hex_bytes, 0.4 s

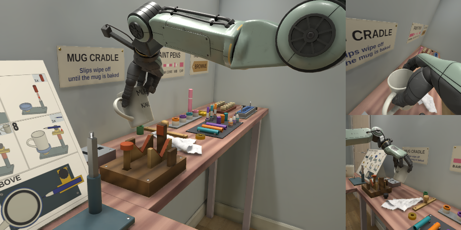R -114 133 768, -32 93 17, 29 -7 95, 77, tips 20 7 149, 31 104 150, 8 102 149, -14 51 68. Base. Camera 299, 1 23 97, 100 -3 0

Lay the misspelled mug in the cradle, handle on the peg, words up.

7A36926CC8FE46B81B74D800800800800800800800800800800800800800800800
